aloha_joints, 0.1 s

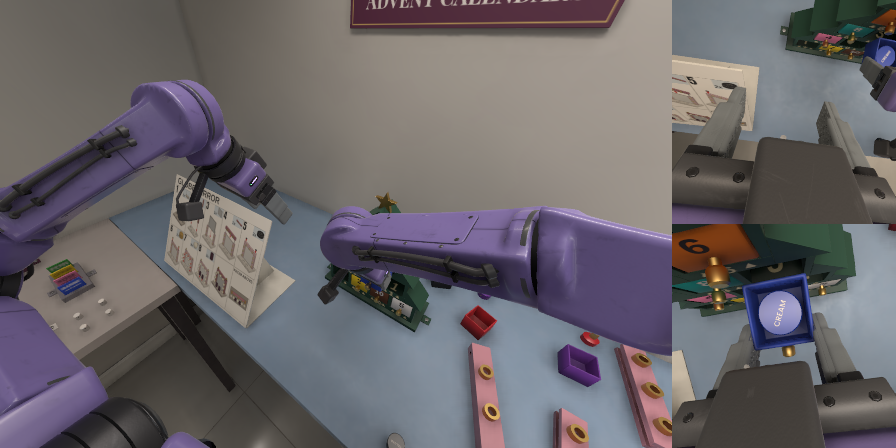R joints 143 -13 54 89 -39 -70 116, 484 91 1041, 46 -12 -88, -25 -97 0, 53. L joints 155 77 63 120 -38 -110 64, 439 299 1200, 45 -12 -88, -25 -97 0, 72. Torso joints 740. Base. Camera 130 33 1468, 72 30 -62, 38 -93 0
[2.699, 1.342, 1.105, 2.094, -0.657, -1.913, 1.120, 0.77, 2.496, -0.232, 0.947, 1.555, -0.680, -1.229, 2.018, 0.56, 0.740, 0.000, 0.000, 0.000]

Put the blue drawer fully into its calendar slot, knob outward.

[2.699, 1.342, 1.105, 2.094, -0.658, -1.912, 1.120, 0.77, 2.472, -0.214, 0.945, 1.534, -0.669, -1.236, 1.983, 0.54, 0.740, 0.000, 0.000, 0.000]
